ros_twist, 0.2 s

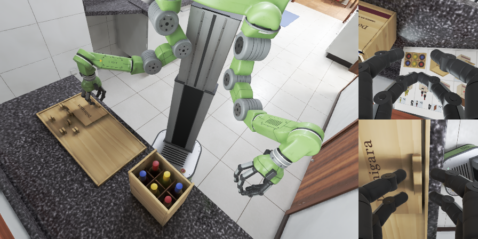R 308 -465 70, 0 0 -100, -93 36 0, 30, tips 18 -23 147, 18 23 147, -18 23 147, -18 -23 146. L 566 331 262, 38 -29 -88, 19 95 -23, 33, tips 18 23 147, 18 -26 147, -18 -5 147, -18 4 146. Base. Camera 890 113 874, -63 -11 -77, -34 93 15

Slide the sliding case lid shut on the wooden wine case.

right_twist: {linear: {x: 0.001, y: 0.001, z: 0.002}, angular: {x: 0.00, y: 0.00, z: 0.00}}
right_gripper: {position: 0.030}
right_thumb: {thumb_x: 0.000, thumb_y: 0.000, thumb_z: 0.000}
right_index: {index_x: 0.000, index_y: 0.000, index_z: 0.000}
right_middle: {middle_x: 0.000, middle_y: 0.000, middle_z: 0.000}
right_ring: {ring_x: 0.000, ring_y: 0.000, ring_z: 0.000}
left_twist: {linear: {x: -0.023, y: 0.028, z: -0.028}, angular: {x: -0.02, y: 0.07, z: -0.10}}
left_gripper: {position: 0.034}
left_thumb: {thumb_x: 0.000, thumb_y: 0.000, thumb_z: 0.000}
left_index: {index_x: 0.000, index_y: 0.000, index_z: 0.000}
left_middle: {middle_x: 0.000, middle_y: 0.000, middle_z: 0.000}
left_ring: {ring_x: 0.000, ring_y: 0.000, ring_z: 0.000}
cmd_vel: {linear: {x: 0.000, y: 0.000}, angular: {z: 0.00}}
